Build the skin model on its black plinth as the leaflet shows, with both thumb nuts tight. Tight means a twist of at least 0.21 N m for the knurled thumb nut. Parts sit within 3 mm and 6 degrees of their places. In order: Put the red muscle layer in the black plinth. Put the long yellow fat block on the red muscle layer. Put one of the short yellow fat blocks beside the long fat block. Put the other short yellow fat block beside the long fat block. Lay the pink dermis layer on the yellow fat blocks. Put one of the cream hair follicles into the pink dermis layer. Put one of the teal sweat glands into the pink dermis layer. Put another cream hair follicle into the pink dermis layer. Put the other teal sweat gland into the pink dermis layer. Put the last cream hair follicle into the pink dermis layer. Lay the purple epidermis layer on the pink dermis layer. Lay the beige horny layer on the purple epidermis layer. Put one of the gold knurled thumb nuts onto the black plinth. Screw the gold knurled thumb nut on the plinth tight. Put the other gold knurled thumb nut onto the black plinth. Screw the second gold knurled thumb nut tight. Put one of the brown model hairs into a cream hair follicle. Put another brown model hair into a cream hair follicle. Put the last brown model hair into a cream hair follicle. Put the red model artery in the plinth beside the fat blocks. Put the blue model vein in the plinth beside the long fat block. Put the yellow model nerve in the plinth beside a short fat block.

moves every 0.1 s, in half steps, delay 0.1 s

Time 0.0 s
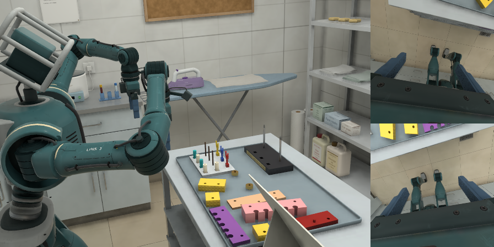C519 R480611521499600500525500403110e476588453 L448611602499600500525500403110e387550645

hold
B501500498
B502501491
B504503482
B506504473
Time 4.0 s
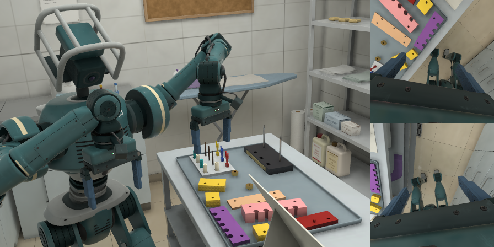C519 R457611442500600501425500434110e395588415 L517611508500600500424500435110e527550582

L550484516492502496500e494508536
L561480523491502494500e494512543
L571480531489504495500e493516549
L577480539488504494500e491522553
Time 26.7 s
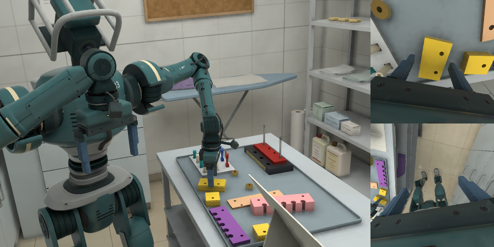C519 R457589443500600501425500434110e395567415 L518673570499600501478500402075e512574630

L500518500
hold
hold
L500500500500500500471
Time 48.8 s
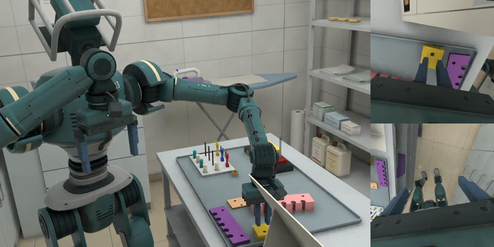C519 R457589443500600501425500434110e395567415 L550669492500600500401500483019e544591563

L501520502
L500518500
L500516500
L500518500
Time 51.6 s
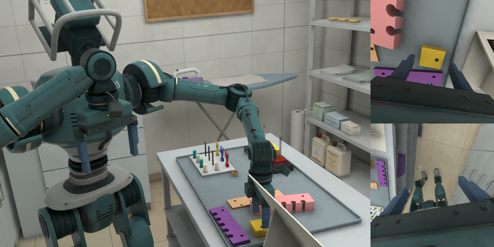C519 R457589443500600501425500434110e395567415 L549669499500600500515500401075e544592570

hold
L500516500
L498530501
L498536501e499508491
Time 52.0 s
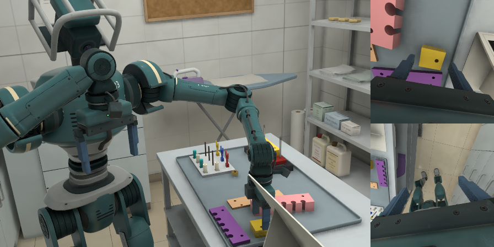C519 R457589443500600501425500434110e395567415 L549670499500600500516500401075e544593570

L500528500
L500516500
L500506500
hold
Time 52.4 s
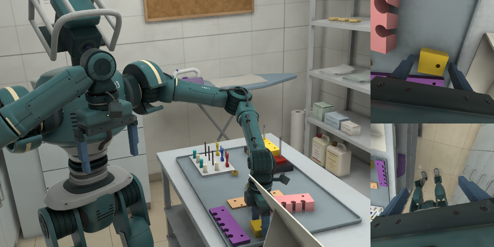C519 R457589443500600501425500434110e395567415 L549676499499600500515500401075e543595569

L500500500500500500471
hold
hold
hold
hold
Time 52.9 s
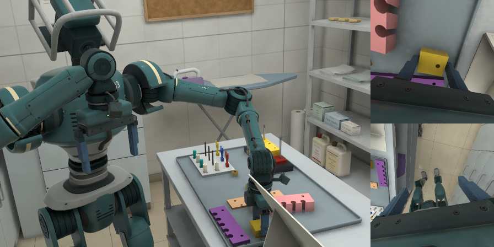C519 R457589443500600501425500434110e395567415 L549676499499600500515500401056e543595569

hold
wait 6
L500476500
L500450500
L500428500
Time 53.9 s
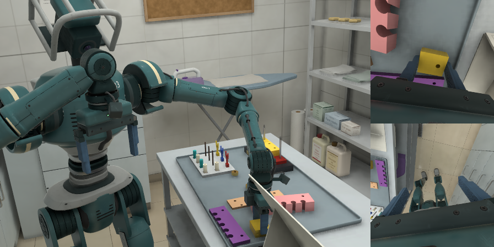C519 R457589443500600501425500434110e395567415 L549674499499600500515501401054e543594569

L501416504501498502500
L506416518501494502500
L512424538500488500500
L522444573500474500500
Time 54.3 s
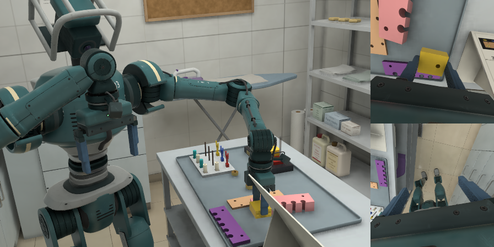C519 R457589443500600501425500434110e395567415 L549660499499600500516500401054e544588574

L532464600500458500500
L537478618500450500500
L538482623501448502500
L538482623501448502500
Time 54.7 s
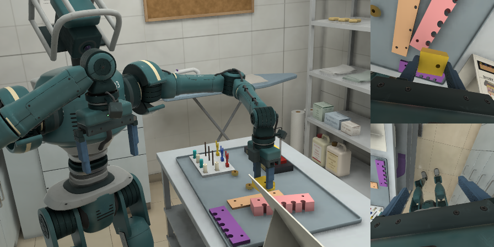C519 R457589443500600501425500434110e395567415 L556648520500600500544500410054e541583593

L538480623502448499500
L540480626502446499500
L539482627500446500500
L539482624500446500500e448482564
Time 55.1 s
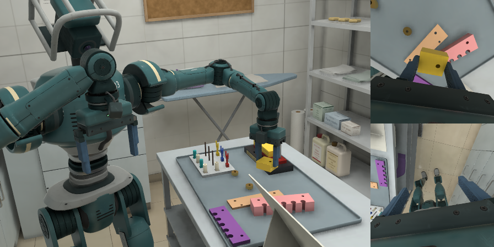C519 R457589443500600501425500434110e395567415 L564644547500600500575500434054e530577613

L538480623500448500500e451490555
L539480624503448500500
L539480624503448500500
L538482623502448499500
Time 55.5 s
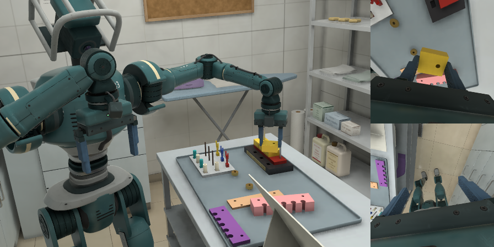C519 R457589443500600501425500434110e395567415 L573640574500600500595500470054e519574625

L538484623500448500500
L535490615500452500500
L532498600502458499500
L523506574502468499500
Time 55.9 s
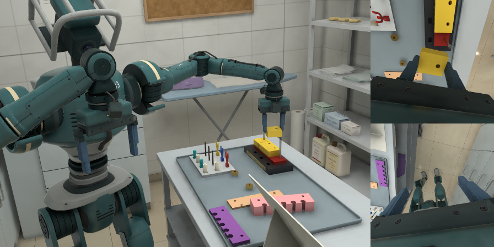C519 R457589443500600501425500434110e395567415 L581636600499600500600501507054e513572629

L516510547502480499500
L508506521
L502502506500498500500
hold
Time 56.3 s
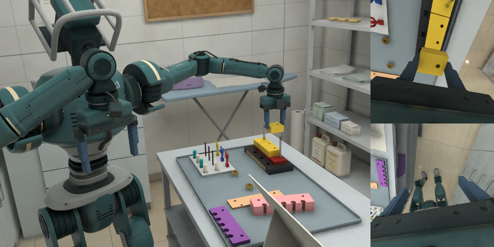C519 R457589443500600501425500434110e395567415 L585638612500600501597500524054e513572629

hold
L504500485502500503500
L508502473505500507500
L508504467507502507500
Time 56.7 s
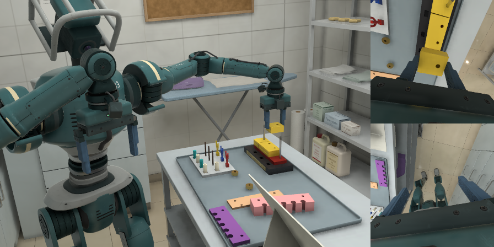C519 R457589443500600501425500434110e395567415 L585638611499600501597501524054e514572629

L510506469507502507500
L507510478503500505500
L502514489
L500510497
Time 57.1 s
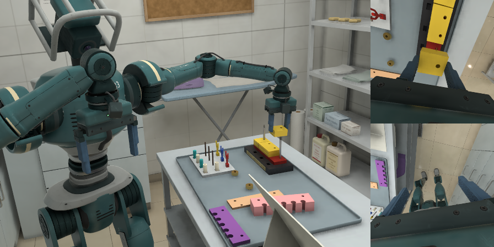C519 R457589442500600501425500434110e395567415 L587639605494600506597505524054e520573624

hold
hold
hold
L500500500
L500504500
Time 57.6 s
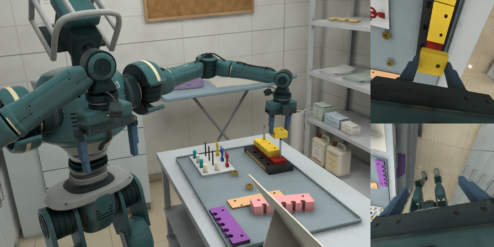C519 R457589443500600501425500434110e395567415 L587641605494600505597505524054e520573624

L500508500
L500508500
L500508500
L500512500
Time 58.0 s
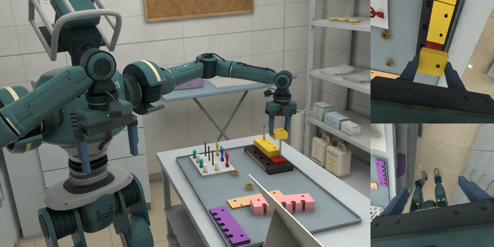C519 R457589443500600501425500434110e395567415 L587642605494600505597505524054e520573624

L500516500
L500502500
L498502501
hold
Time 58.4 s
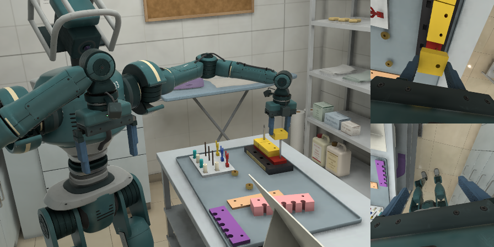C519 R457589442500600501425501434110e395567415 L587642604494600506597504524054e520573624

hold
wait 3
L497504502
L497504502500500503500
L497506502
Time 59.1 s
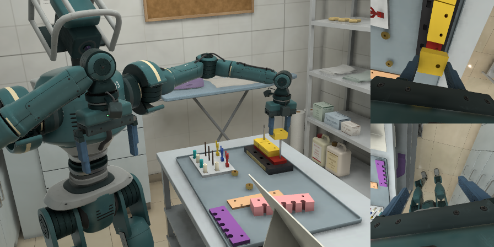C519 R457589442500600501425500434110e395567415 L587642604494600505597504524054e520573624

L498508501
L498512501
L500518503
L500520503
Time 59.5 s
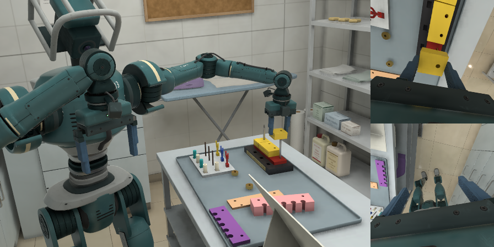C519 R457589442500600501425501434110e395567415 L587642605494600505597505524054e520573624

L503502500500500500500
hold
hold
L498502501
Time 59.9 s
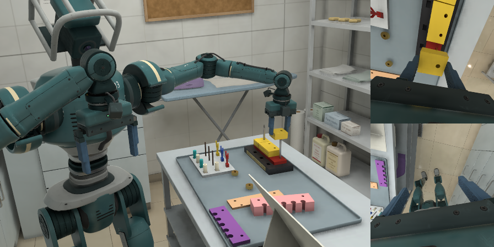C519 R457589443500600501425500434110e395567415 L587642605494600505597504524054e520573624

hold
hold
L497486510
L494472519498500497500
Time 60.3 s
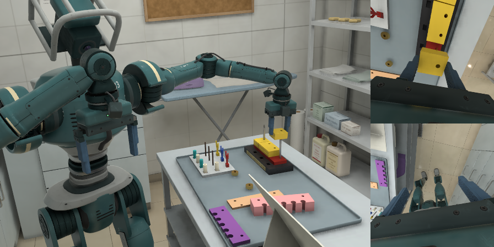C519 R457589443500600501425500434110e395567415 L587642605494600505597504524054e520573624

L490476531495500493500
L488490538493500493500
L492500527
L499500508499500498500
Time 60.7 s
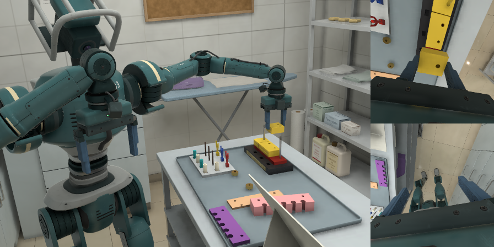C519 R457589443500600501425500434110e395567415 L585638612498600501597501524054e515571628

hold
hold
L504502482504500495500
L509506464507500493500
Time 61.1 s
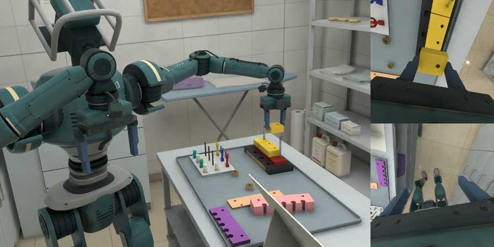C519 R457589443500600501425500434110e395567415 L585638612499600502597501524054e514571629

L509512464505502494500
L504516478
L501512492
hold
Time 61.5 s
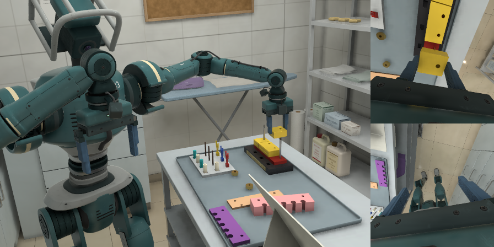C519 R457589442500600501425500434110e395567415 L586641605503600505597496523054e515571628

hold
hold
L500500500502498499500
L500504500
L500506500
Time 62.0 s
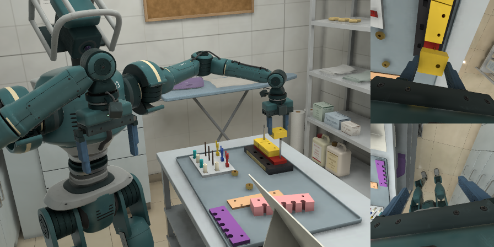C519 R457589443500600501425500434110e395567415 L587641605503600505597496524054e516571627

L500508500
L500508500
L500510500
L500510500
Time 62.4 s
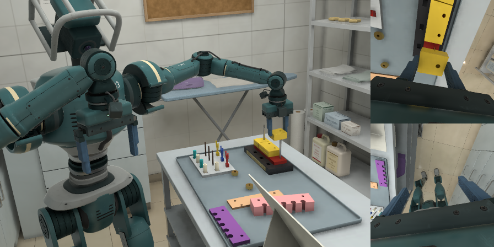C519 R457589443500600501425500434110e395567415 L587643605503600505597496524054e516571627

L499510498
L499508498
L499508498
L499508498
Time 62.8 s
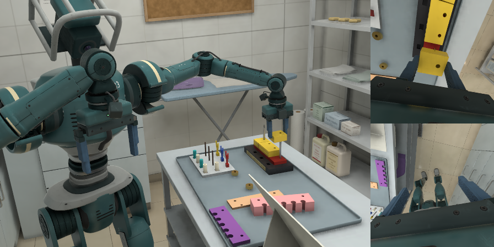C519 R457589443500600501425500434110e395567415 L586645605503600505597495524054e516572627

L499510498
L500510500495500503500
L501508502490500507500
L501506502492500506500
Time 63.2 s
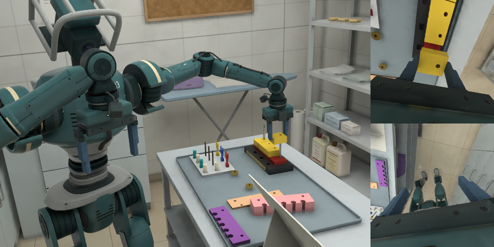C519 R457589443500600501425500434110e395567415 L587647605502600503597498524054e517572626

hold
hold
hold
L500512500
L500528500
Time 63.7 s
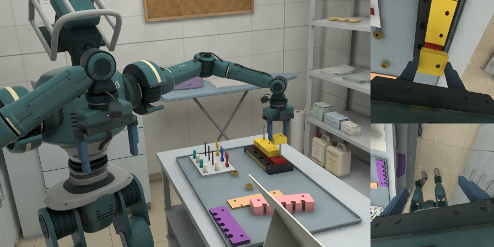C519 R457589443500600501425500434110e395567415 L587648605500600500597500524054e518572626

L500540500
L501546502
L501550502
L500550500
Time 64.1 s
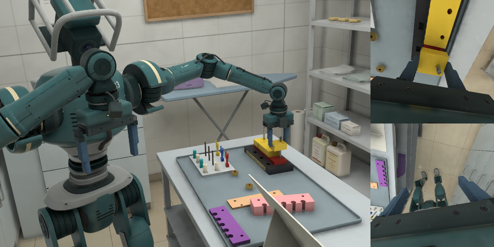C519 R457589443500600501425500434110e395567415 L587654605500600500597500524054e520573624

L500538500
L500528500
L500520500
L500514500
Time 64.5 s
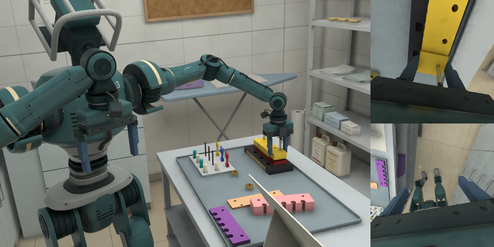C519 R457589443500600501425500434110e395567415 L587665605500600500597500524054e522575622

hold
hold
hold
L500500500
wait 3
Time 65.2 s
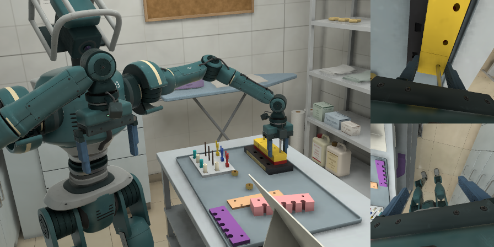C519 R457589443500600501425500434110e395567415 L587666606500600500597500524054e523575621

L500502500500500500514
L500502500500500500512
hold
hold
L500490500
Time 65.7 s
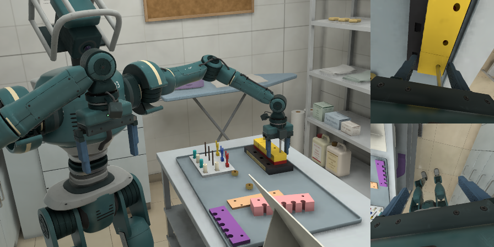C519 R457589443500600501425500434110e395567415 L587666606500600500597500524066e523575621

L500470500
L500448500
L498426501
L498414497498500501500
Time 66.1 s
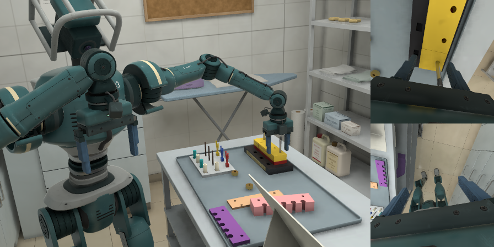C519 R457589443500600501425500434110e395567415 L587660606500600500597500524066e521574623

L496414488498502501500
L494434467500512500509
L486472436500536500500
L481508408500558500500
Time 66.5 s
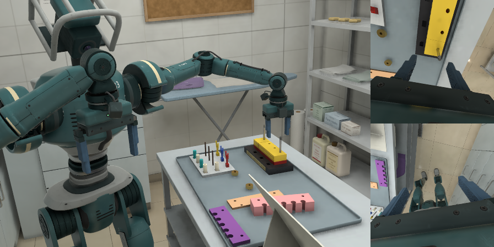C519 R457589443500600501425500434110e395567415 L586643602500600500598500520067e517571626

L480532392500570500500
L479540385501576502500
L476542380501580502500
L476542380498580501500
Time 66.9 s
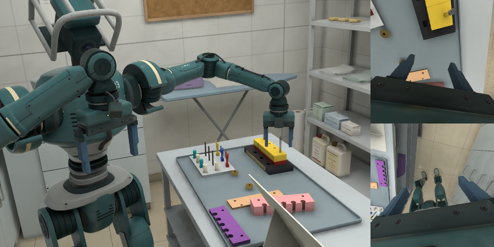C519 R457589443500600501425500434110e395567415 L581647580500600500596500471075e522573622

L477542384498578501500
L475542383500578500500
L477542384500576500500
L479540387500574500500e541530427
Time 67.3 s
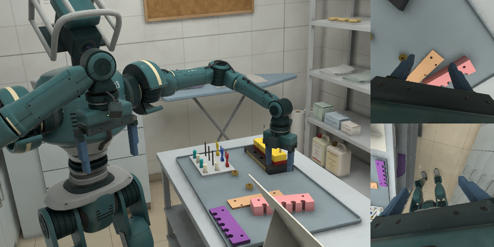C519 R457589443500600501425500434110e395567415 L576657554499600501562501421075e532580610

L481534401500566500500e535520428
L484528418500554500500e524520441
L488520442500538500500
L493512466500524500500
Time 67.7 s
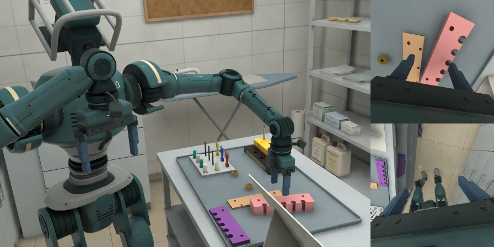C519 R457589442500600501425500434110e395567415 L572664532499600501516501401075e540585595

L497506485
hold
hold
L500514500499500498500
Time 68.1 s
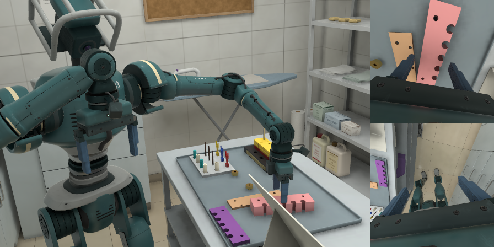C519 R457589443500600501425500434110e395567415 L571666528499600501506502400075e541587591

L501528502
L501536502
L503534500
L500532500
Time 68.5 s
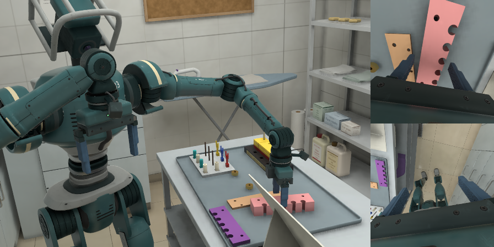C519 R457589443500600501425500434110e395567415 L571671528500600501506501400075e541589590

L500526500
L500516500
hold
hold
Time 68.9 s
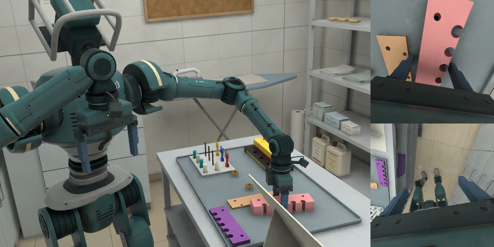C519 R457589443500600501425500434110e395567415 L571677528499600501506501400075e541591589

L500498500500500500471
hold
hold
hold
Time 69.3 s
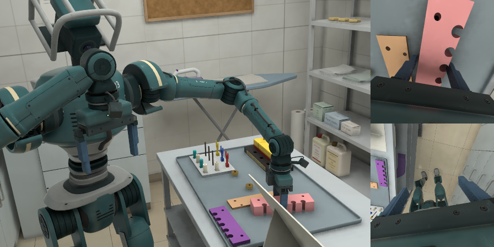C519 R457589443500600501425500434110e395567415 L571677528500600501506501400061e541591589

hold
hold
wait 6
L502478503
L504452512500502500500
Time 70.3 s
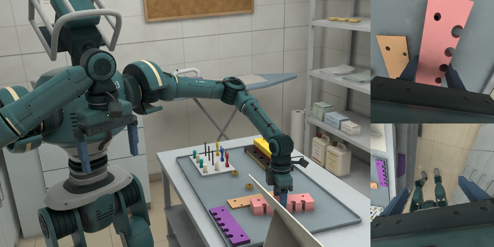C519 R457589443500600501425500434110e395567415 L571677528500600501506501400055e541591589

L507434534498512501500
L512430562500524500500
L521434588500534500500
L526442609500542500500
